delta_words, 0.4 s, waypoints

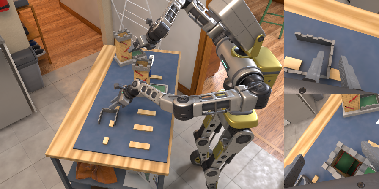R -18 690 1076, -49 75 45, 79 16 59, 110. L -163 924 890, -71 70 7, 11 1 99, 30. Base. Camera 1001, 0 69 72, 100 0 0

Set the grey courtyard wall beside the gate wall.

R right 1 up 31 near 3 tipaway 2 ccw 16 tipright 1 L right 0 B500500500
